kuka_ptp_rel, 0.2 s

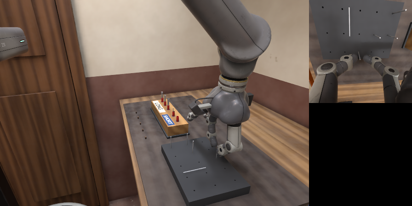R joints 32 68 16 70 -26 53 -120, 674 -226 84, 0 12 -99, 2 99 12, 13, tips 0 -19 176, 30 124 157, 0 17 178, -30 124 157. Torso joints 924. Camera 399 -584 397, 24 89 -40, 96 -27 -3

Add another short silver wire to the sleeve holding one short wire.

PTP_REL {A1 -0.01, A2 0.03, A3 -0.01, A4 -0.05, A5 -0.01, A6 0.04, A7 -0.01}
GRIP(4.1)
SET_thumb({thumb_x 0.0, thumb_y 5.5, thumb_z -0.1})
SET_middle({middle_x 0.0, middle_y -5.7, middle_z 0.0})
